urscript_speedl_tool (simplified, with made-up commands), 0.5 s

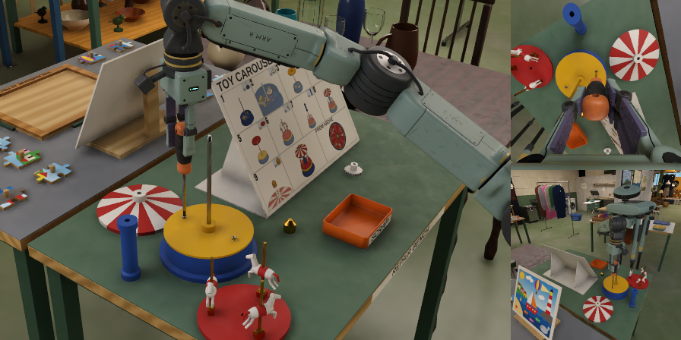R -103 608 1082, -1 100 0, -49 0 87, 31. Base. Camera 835, 2 52 85, 100 -4 0

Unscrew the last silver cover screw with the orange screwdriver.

speedl(in_tool([-0.002, 0.003, 0.000, 0.03, 0.01, -2.14]), a=5)
rq_move(209)
set_base([0.000, 0.000, 0.000])
